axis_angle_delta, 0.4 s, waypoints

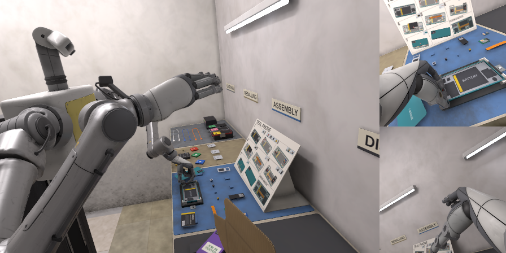R 508 -222 552, 36 90 -24, 88 -24 41, 104, tips 9 -10 133, 25 112 135, 7 113 135, -11 113 131. L 417 256 24, -7 -27 -96, -98 -17 11, 0, tips 18 -39 123, 19 -63 125, 7 -47 73, -11 -44 64. Base. Camera 512 -777 628, -3 96 -28, 99 0 -13

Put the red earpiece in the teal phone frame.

right position: 0.0 0.0 0.0; rotation: 1.00 -0.09 0.04 0.1
left position: 0.2 -0.1 -0.3; rotation: -0.86 -0.05 0.51 1.6; thumb: 0.1 -0.6 -0.2; index: 0.1 0.5 -0.2; middle: 0.0 0.0 0.0; ring: 0.0 0.0 0.1
base: 0.0 0.0 0.0
